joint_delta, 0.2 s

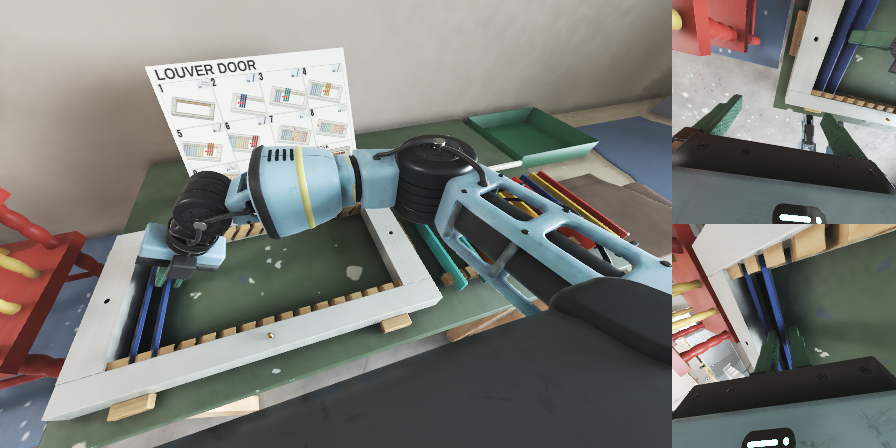R joints 114 -2 -93 82 -89 46 81, 464 223 877, -1 64 -76, 0 -76 -64, 16. L joints 146 80 -88 131 112 -107 55, 341 351 1029, 0 0 -100, 0 -100 0, 110. Torso joints 364. Base. Camera 203 -21 1260, 61 -18 -77, -28 -96 0

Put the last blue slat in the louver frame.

R515526510532507511507500 L500499500500500500501500 B500500500
